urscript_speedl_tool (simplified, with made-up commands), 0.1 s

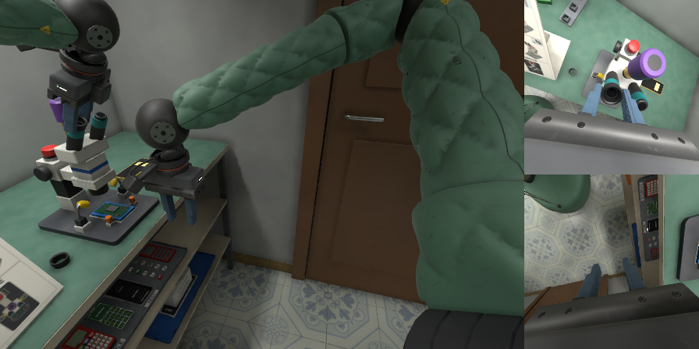R -174 361 420, -1 100 0, -96 -1 27, 40. L -386 178 508, -50 85 15, 6 -14 99, 35. Base. Camera 1293, 0 52 86, 100 0 0

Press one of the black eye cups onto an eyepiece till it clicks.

right: speedl(in_tool([-0.002, 0.003, 0.002, 0.00, 0.00, 0.00]), a=5)
right: rq_move(163)
left: speedl(in_tool([0.000, -0.001, -0.014, 0.00, 0.00, 0.00]), a=5)
left: rq_move(198)
set_base([0.000, 0.000, 0.00])
